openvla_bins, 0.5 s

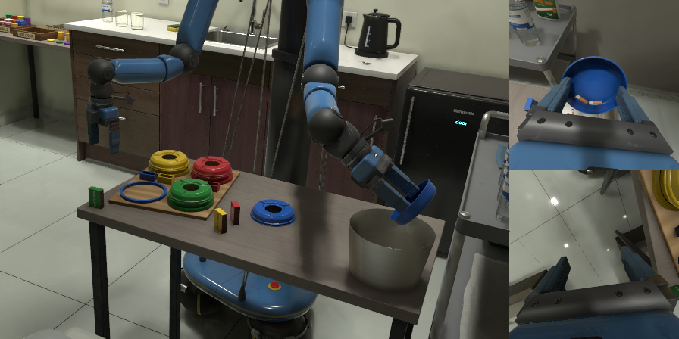R -458 -76 1624, -7 92 39, 76 30 -58, 94. L 314 59 1099, 74 67 -9, -40 33 -85, 84. Base. Camera 653, 7 -92 -38

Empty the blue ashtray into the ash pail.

128 128 128 128 128 128 255 129 129 126 96 169 78 246 128 128 128
